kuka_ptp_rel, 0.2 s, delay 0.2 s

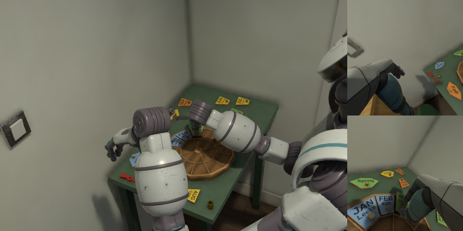R joints 37 10 -13 105 -30 -106 66, 696 -292 70, 8 -9 -99, 39 -91 11, 2, tips 22 41 153, 25 70 154, 9 56 80. L joints 58 27 -19 122 28 -112 32, 673 188 315, 0 0 -100, -100 0 0, 119, tips 21 14 152, 30 -130 154, 6 -130 154. Torso joints 511. Base. Camera 45 870 1205, 43 -66 -62, -86 -50 -8

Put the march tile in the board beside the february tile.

R: PTP_REL {A1 -0.29, A2 -0.09, A3 0.00, A4 -0.17, A5 -0.09, A6 0.35, A7 0.25}
R: GRIP(0.0)
